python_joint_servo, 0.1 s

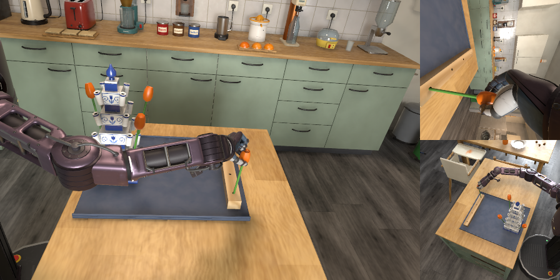R joints 74 52 -66 54 124 -43 -107, 685 -339 1042, 73 -7 -68, 28 94 20, 26, tips 13 21 104, 20 59 105, 5 60 105, -8 34 54, -18 33 49. Torso joints 687. Base. Camera 294 -925 1534, 37 76 -54, 92 -38 9
arm.servo_j([1.285, 0.909, -1.159, 0.945, 2.166, -0.749, -1.861])
arm.gripper.move(0.026)
arm.move_thumb(0.013, 0.021, 0.104)
arm.move_index(0.020, 0.059, 0.105)
arm.move_middle(0.005, 0.060, 0.105)
arm.move_ring(-0.008, 0.034, 0.054)
arm.move_little(-0.018, 0.033, 0.049)
torso.move(0.687)
base.move(0.000, 0.000, 0.000)

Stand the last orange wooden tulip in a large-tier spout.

arm.servo_j([1.296, 0.911, -1.161, 0.947, 2.160, -0.755, -1.849])
arm.gripper.move(0.011)
arm.move_thumb(0.014, 0.036, 0.100)
arm.move_index(0.019, 0.051, 0.103)
arm.move_middle(0.005, 0.052, 0.102)
arm.move_ring(-0.008, 0.034, 0.052)
arm.move_little(-0.017, 0.034, 0.047)
